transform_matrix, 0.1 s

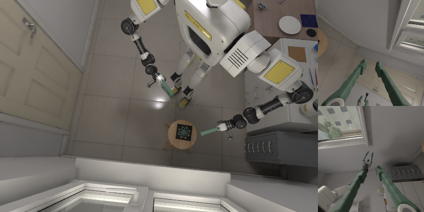R 350 111 967, 4 100 2, 6 1 -100, 30. L 367 474 984, 85 -37 -38, 38 -8 92, 30. Camera 706 385 2235, -17 -20 -96, -77 64 1
right matrix: 0.997 0.059 0.043 0.350 -0.044 0.015 0.999 0.111 0.059 -0.998 0.017 0.967; gripper: 0.030
left matrix: 0.369 0.376 0.850 0.367 0.927 -0.076 -0.368 0.474 -0.074 0.923 -0.377 0.984; gripper: 0.030

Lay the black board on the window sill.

right matrix: 0.995 0.005 0.096 0.349 -0.096 0.001 0.995 0.114 0.005 -1.000 0.002 0.950
left matrix: 0.332 0.462 0.822 0.373 0.943 -0.159 -0.292 0.469 -0.004 0.872 -0.489 0.950
